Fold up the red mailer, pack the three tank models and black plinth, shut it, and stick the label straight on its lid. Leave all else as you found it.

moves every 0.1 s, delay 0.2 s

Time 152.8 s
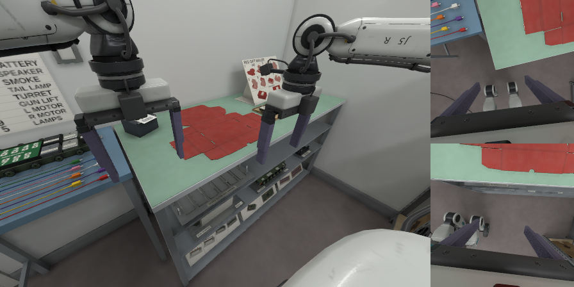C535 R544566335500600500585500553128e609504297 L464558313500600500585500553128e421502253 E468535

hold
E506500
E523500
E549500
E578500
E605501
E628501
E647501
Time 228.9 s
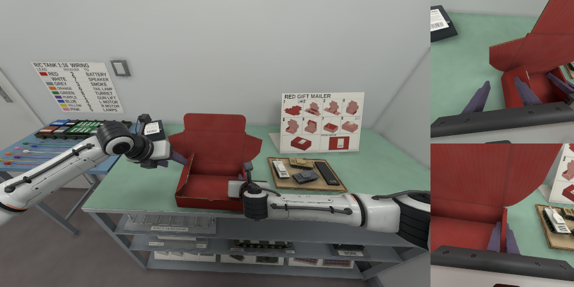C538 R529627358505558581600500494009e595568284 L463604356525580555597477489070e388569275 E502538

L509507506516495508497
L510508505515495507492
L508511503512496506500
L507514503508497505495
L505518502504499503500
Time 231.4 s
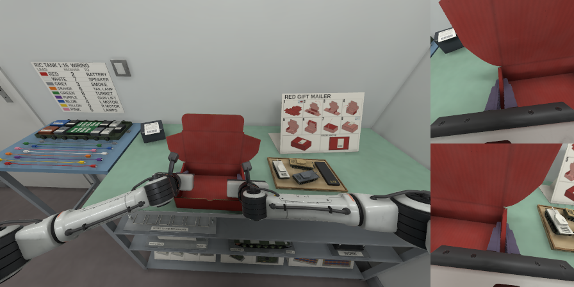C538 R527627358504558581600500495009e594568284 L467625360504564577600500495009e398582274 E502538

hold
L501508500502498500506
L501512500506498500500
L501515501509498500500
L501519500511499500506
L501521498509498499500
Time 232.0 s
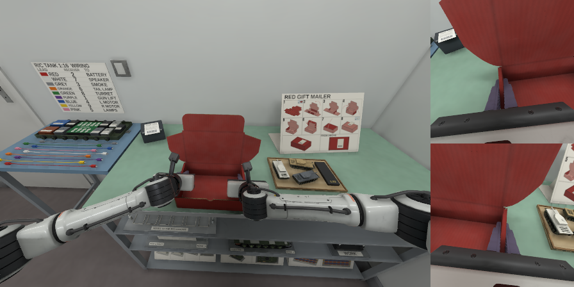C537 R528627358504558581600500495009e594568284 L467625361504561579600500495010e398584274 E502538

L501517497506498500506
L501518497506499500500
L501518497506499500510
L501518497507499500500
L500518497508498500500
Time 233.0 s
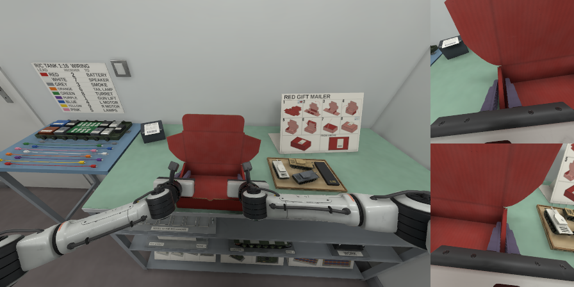C537 R528627358504558581600500495009e594568284 L467625362504553585600501495020e398586271 E502538

L500518495501498499500
L501512496501498499500
L501506498502498500500
L501502499504498500500
hold
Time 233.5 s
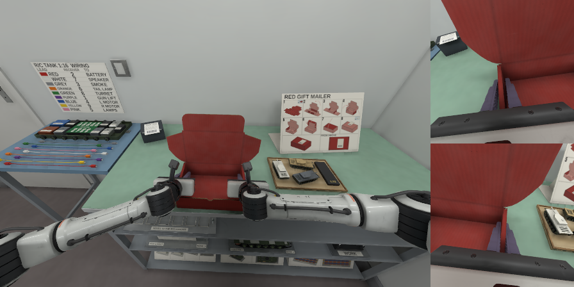C538 R528627358504558581600500495009e595568284 L467627361504558581600500495020e398585272 E502538

hold
hold
B501500500
B510500500
B525500500
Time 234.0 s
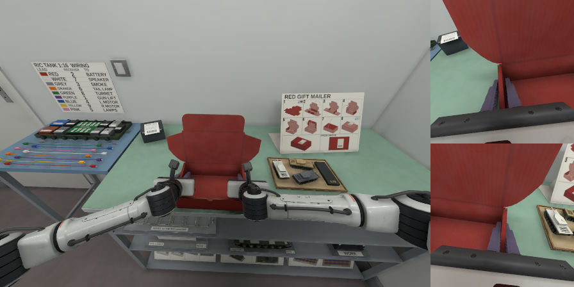C538 R528627358504558581600500495009e595568284 L467627361503557582600500496020e398585272 E502538

L501505503 B539500500
B547500500
B545500501
B535500501
B519500500
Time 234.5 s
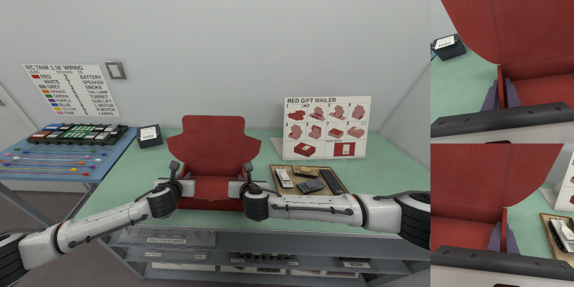C537 R528627358503558581600500496009e595568284 L468627360503557582600500496020e398586272 E502538

hold
hold
hold
hold
hold
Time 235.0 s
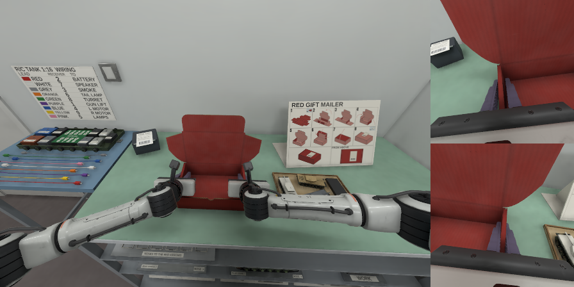C538 R528627358503557582600500496009e595568284 L468627361503557582600500497020e399586272 E502538

R500500500500500500521 L500500500500500500510
hold
L500499502
hold
hold
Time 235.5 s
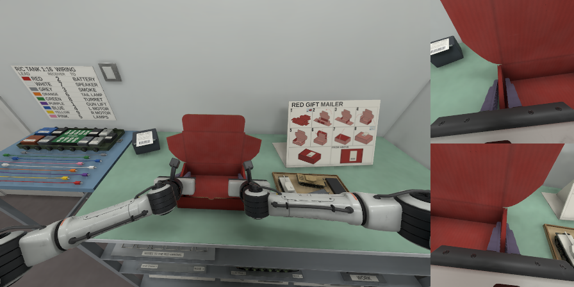C538 R528627358503559581600500496010e595567283 L467626360503559581600500497020e399585272 E502538

R500501501
hold
R500496496 L500496495
R500488488 L499488488
R499479481 L499479481
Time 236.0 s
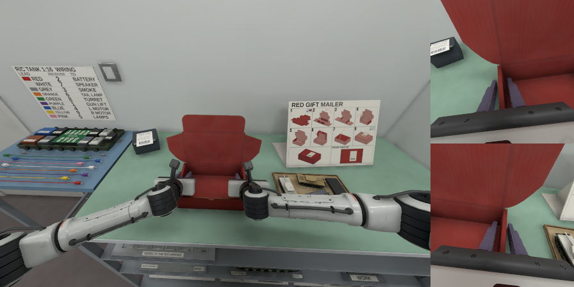C538 R528626358503558582600500496030e595567284 L468626360503557582600500496030e399585272 E502538

R499473475 L499473475
R500472474498500500500e507487501 L498473474498500500500
R501474475494500500500 L495475477493500500500
R504477479489501500500 L493477482489500501500
R506480484486501500508 L490479486486501501494e494480512
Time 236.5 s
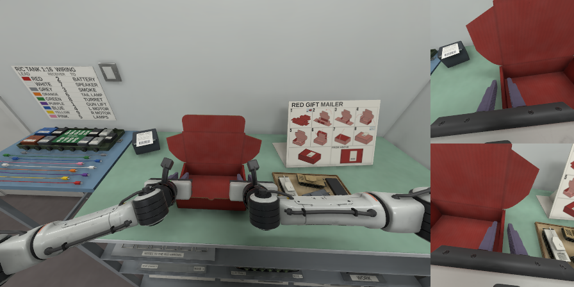C538 R528613345503561579600500496030e600562283 L467613347503561579600499496030e394582270 E502538

R514483491485497498500 L487482493485504502500
R524486498486491494516 L484484501485509504488
R534489503487484491500 L481486508486517506500
R541492506488479489500 L476486513487524506494
R544495508488477489500 L473487515488530506500
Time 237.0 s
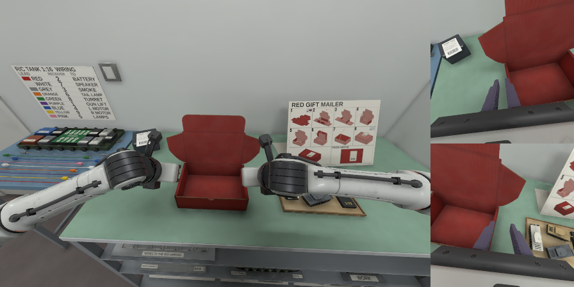C538 R536604341501577563600494505046e606553281 L460604344507578562599503486018e390573274 E502538

R543500508488477490500 L472488517491536505496
R543503508488476491500e519486479 L472489517494538503500
R544505508488474492500e514489483 L473490516497536501495
R545506508488473493500e508493490 L478491514499532499500
R545508508489472494500e504497495 L482494511500526499500
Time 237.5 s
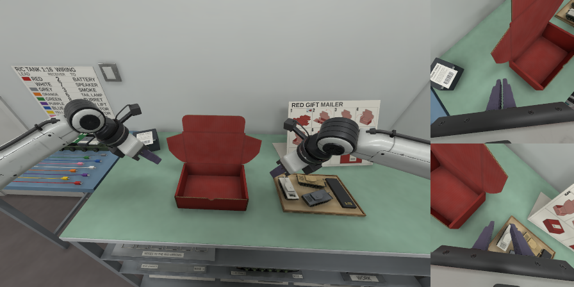C538 R562604345492591541582483554046e622542267 L444597354533588534568504427000e380558272 E502538

R544508508490472496500 L489497507501517500500
R542507508490473497500 L495498503501507500500
R538507508491475498500
R535507508493477499500
R531506507495481500500
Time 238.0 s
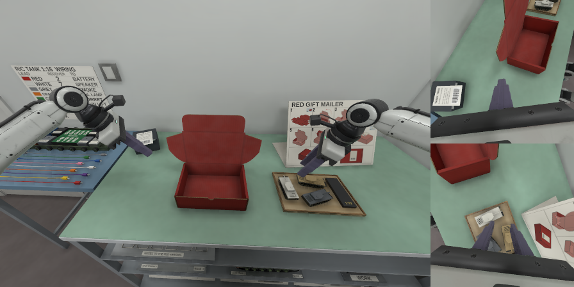C538 R585607350483597516545493589046e621541268 L438594357542587525546503411000e382557275 E502538

R525505505496485500500
R516503503497490500500
hold
hold
R501500500
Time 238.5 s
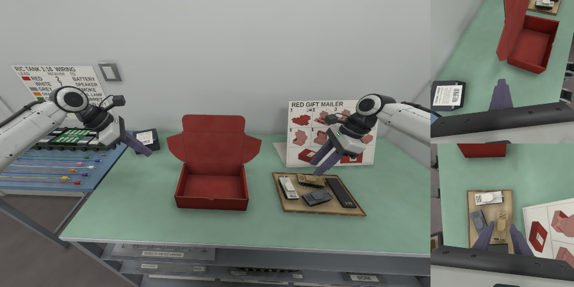C538 R596609352479598504522501597046e616542274 L438594357542587525546503411000e382557274 E502538

hold
hold
R501508499
R501516499
R500520499
R500519500
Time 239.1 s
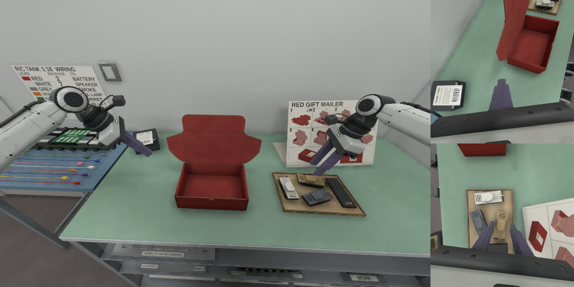C538 R596610352480598505523500597046e616543274 L438594357542587525546503411000e382557275 E502538

R500518500
R500516500e499503500
R500513500
R500509500
R500506500
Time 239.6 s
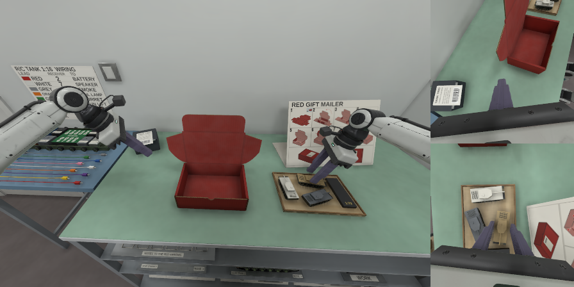C538 R596621352480598504523500597046e615547274 L438594357542587525546503411000e382557274 E502538

hold
hold
R500500499500500500494
hold
R500500500
R500500500500500500494
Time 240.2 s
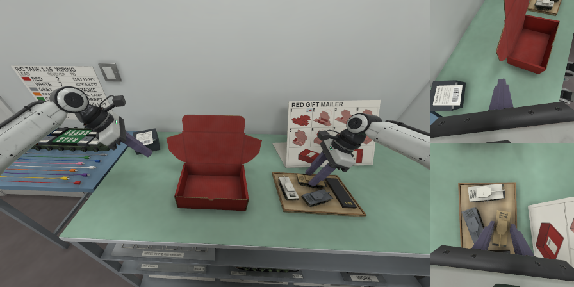C538 R596623352480598505523500597046e615547274 L438594357542587525546503411000e382557274 E502538

hold
R500500500500500500494
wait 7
R500500500500500500510
R500500500500500500506
hold
hold
hold
hold
hold
hold
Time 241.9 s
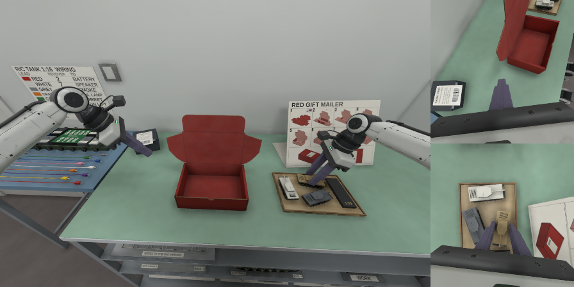C538 R596623352480598505523500597043e615547274 L438594357542587525546503411000e382557274 E502538

R500497500
R500491500
R500483500
R500476500
R500474500
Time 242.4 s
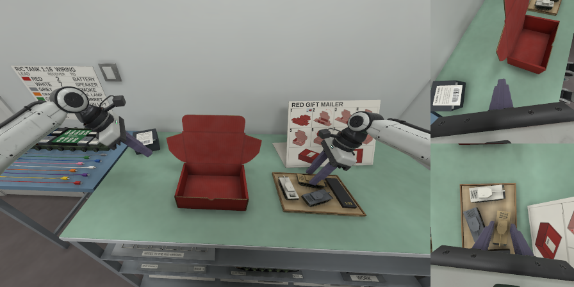C538 R596621352480598505523500597046e616547274 L438594357542587525546503411000e382557274 E502538

R500477500
R500484500
R500492500
hold
hold
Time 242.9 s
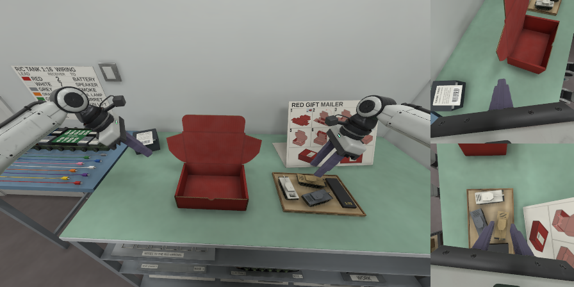C538 R596609352480598505523500597046e617543274 L438594357542587525546503411000e382557274 E502538

R499508500
R499516500
R499520501
R499519501
R499518500e499505500
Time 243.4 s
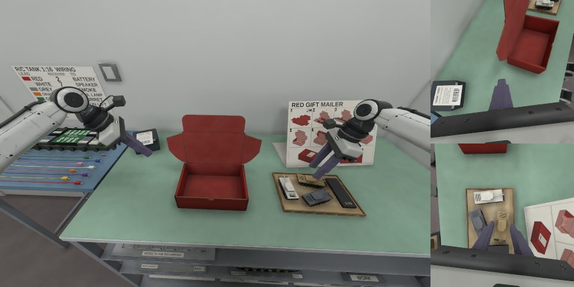C538 R596615352480598505523500597046e616545274 L438594357542587525546503411000e382557274 E502538

R500516500e499502501
R500513500
R500510500
hold
hold
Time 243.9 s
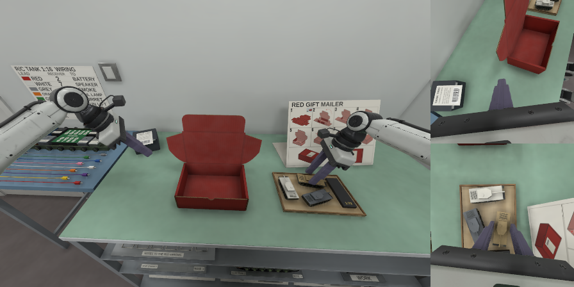C538 R596622352480598505523500597046e615546274 L438594357542587525546503411000e382557274 E502538

R500500500500500500494
hold
hold
hold
R500500500500500500494
hold
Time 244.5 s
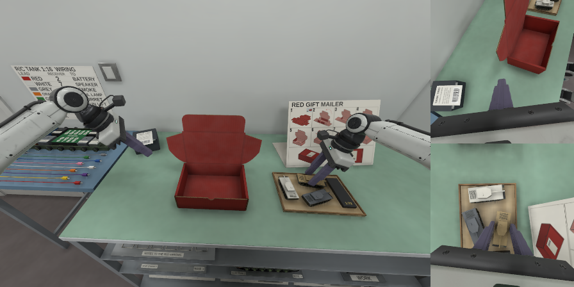C538 R596623352480598505523500597041e615547274 L438594357542587525546503411000e382557274 E502538

R500500500500500500494
hold
R500501500500500500494
hold
R500500500500500500494
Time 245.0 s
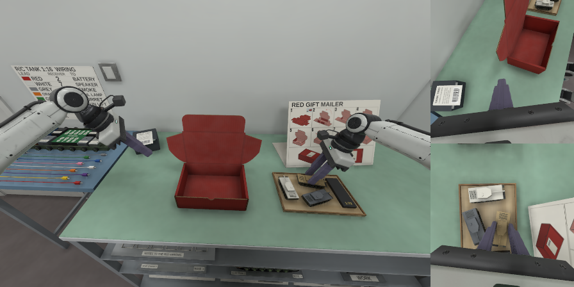C538 R596623352480598505523500597029e615547274 L438594357542587525546503411000e382557274 E502538

hold
R500500500500500500494
hold
R500498500
R500492500
R500484500
R500479500
R496473499500503500500
R487462499499510499500
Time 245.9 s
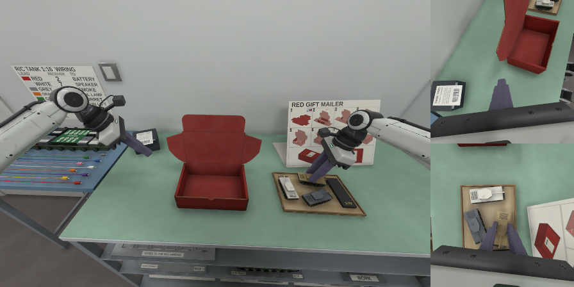C538 R595619352480598505523500597029e616546274 L438594357542587525546503411000e382557274 E502538

R477460497498517498500
R471473495498522498500
R470488492499525499500e503491498
R469494490499528499500e503493497
R467495489499531499500e500494499
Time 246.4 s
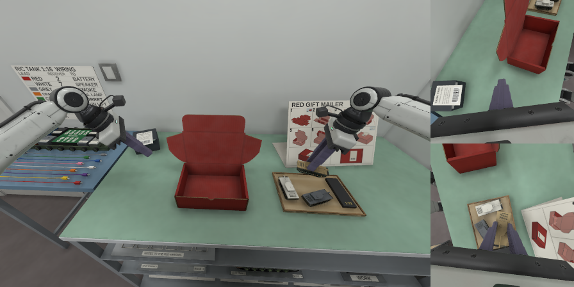C538 R585602350485598508549500587029e618538273 L438594357542587525546503411000e382556274 E502538

R465496489499532500500
R464497490500532500500
R463497490501531500500
R461498492501528500500
R460499495501524501500
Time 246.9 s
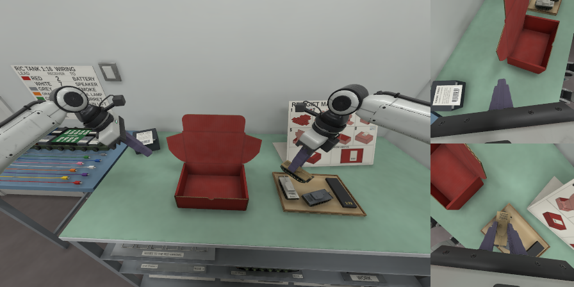C538 R569600345492599514586499552029e617536274 L438594357542587525546503411000e382557274 E502538

R456501498501519501500e477495520
R451502500501515501500
R445503502502513501500
R441505503502511501500
R443506503501509501500
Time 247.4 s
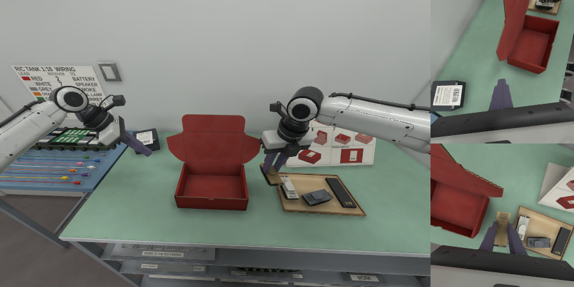C538 R542600343499598519599499510029e601534287 L438594357542587525546503411000e382557275 E502538

R450506503501507501500e459501518
R464505502501505501500e470498511
R483502501501503501500e486501505
R496500500e497500501
Re500498500
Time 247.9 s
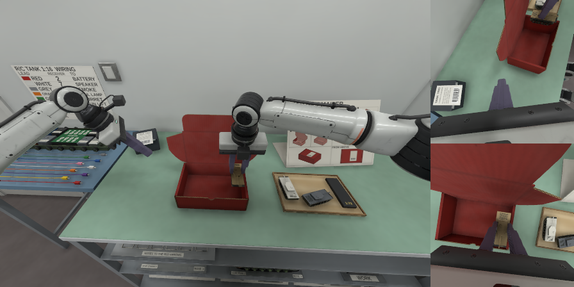C538 R517602344501598521600499496029e583535295 L438594357542587525546503411000e382556274 E502538

hold
hold
hold
hold
hold
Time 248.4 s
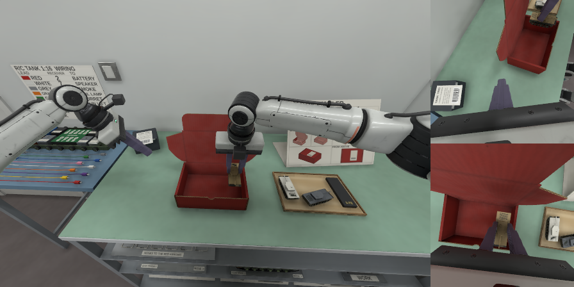C538 R517602344501598521600500496029e583534295 L438593357542587525546503411000e382556275 E502538

R500500500e501506500
Re501508500
hold
hold
hold
R500508500
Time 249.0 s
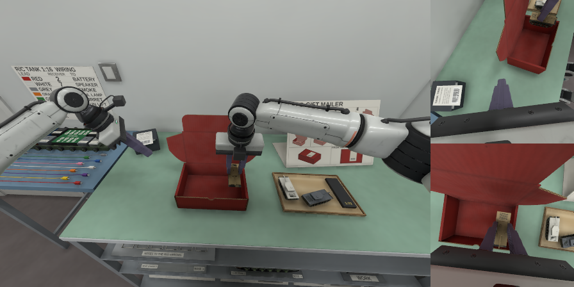C538 R517603344501598521600500496029e583537295 L438594357542587525546503411000e382557274 E502538

R500516500
R500520500500499500500
R500520500
R500523500
R500524501
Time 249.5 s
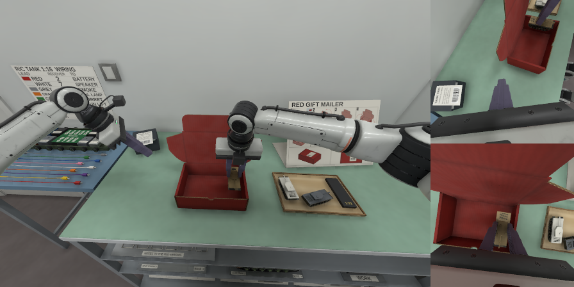C538 R517608344501598521600500496029e583540295 L438594357542587525546503411000e382557274 E502538

R500522500
R500518500
R500514499
R500509500
R500506500
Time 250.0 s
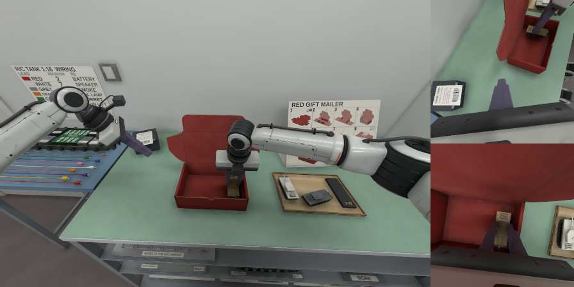C538 R517620344501598521600500497029e582546295 L438594357542587525546503411000e382557274 E502538

R500504500e498499501
Re499496501
R500500500500500500510
R499500500500500500507
hold
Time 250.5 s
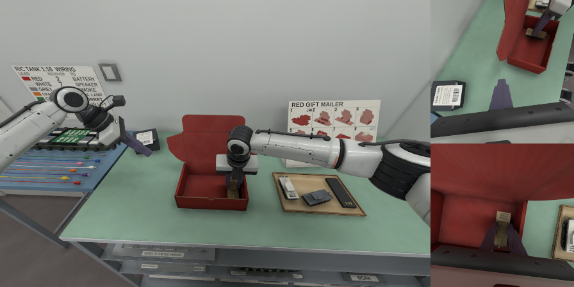C538 R517624344501598521600500497029e582547295 L438594357542587525546503411000e382557274 E502538

hold
hold
hold
R500491500
R500482500
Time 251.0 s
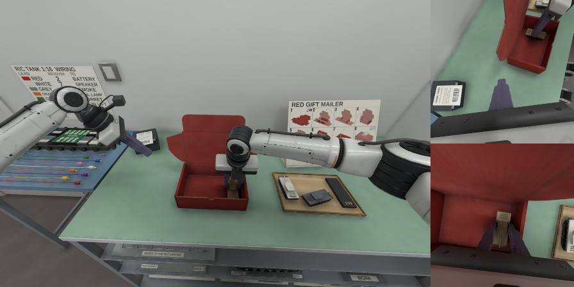C538 R517624344501598521600500497036e582547295 L438594357542587525546503411000e382557274 E502538

R501476500
R501473499
R505468497
R513466494500500500505
R532475496
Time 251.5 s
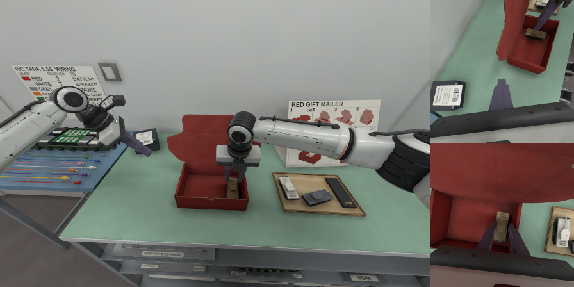C538 R517612344501598521600500497036e583543295 L438594357542587525546503411000e382557274 E502538

R550486499499499500510e540492483
R562493501e546494475
R566497499500499500500e548497470
R557501497500498500500
R546503496500498499500
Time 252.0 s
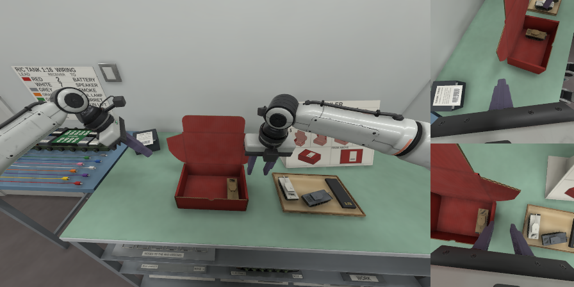C538 R544603342500598521600501498046e605537284 L438595357542587525546503411000e382557274 E502538

R538505496499498499500
R535508496499497500500
R534513500500498500500
R532516504
R520512505
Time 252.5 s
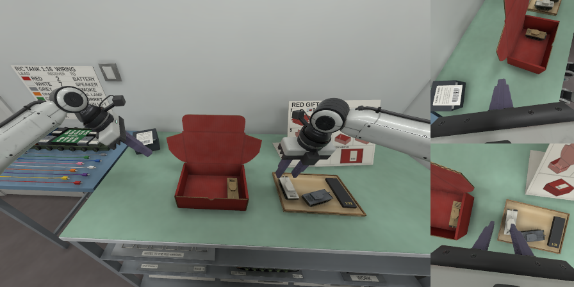C538 R566606341499598521600501503046e618539272 L438594357542587525546503411000e382557275 E502538

R507504502
hold
hold
R500507500
R500515500
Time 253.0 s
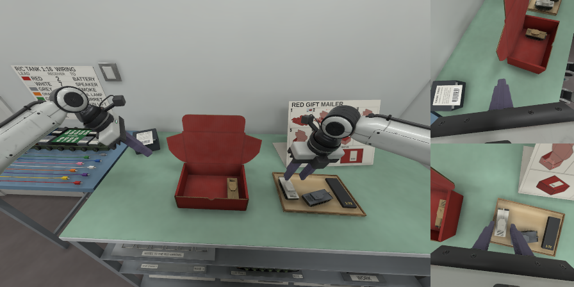C538 R571609342499598521600500503046e620541270 L438594357542587525546503411000e382557275 E502538

R500519500e499504501
R500518500
R500517500
R500517499
R500514499
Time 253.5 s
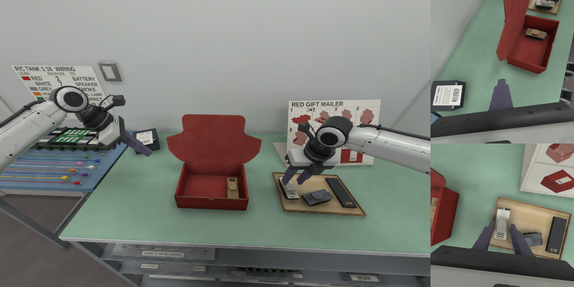C538 R571617342499598521600500503046e619542270 L438594357542587525546503411000e382557274 E502538

R500509500
R500505500
hold
hold
R500500500500500500494
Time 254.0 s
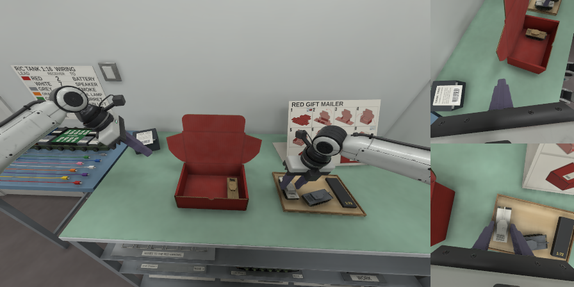C538 R571622342499598521600500503046e619545271 L438594357542587525546503411000e382557275 E502538

hold
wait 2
R500499500500500500494
hold
R500500500500500500494
hold
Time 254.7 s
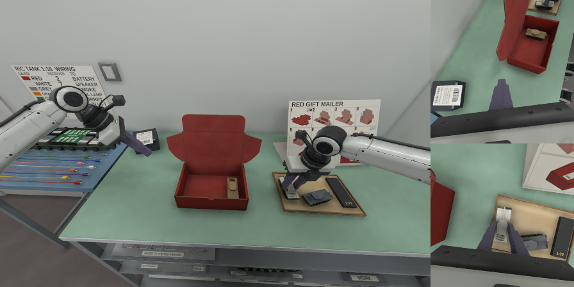C538 R571622342499598521600500503034e619545271 L438594357542587525546503411000e382557275 E502538

R500500500500500500494
hold
R500500500500500500494
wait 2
R500494500
R500487500
R500480500
